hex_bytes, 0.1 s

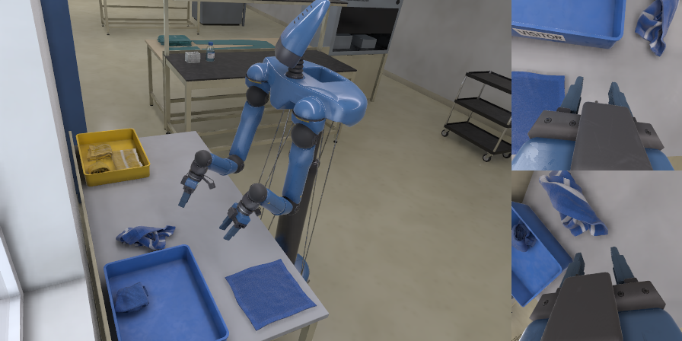R -211 1060 1345, -34 91 -25, 8 30 95, 52. L -11 1057 1164, -51 85 -16, -37 -5 93, 50. Base. Camera 2045, 6 54 84, 99 -11 0

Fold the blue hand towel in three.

80080080080080080073B80080080080080080078F8048297FD
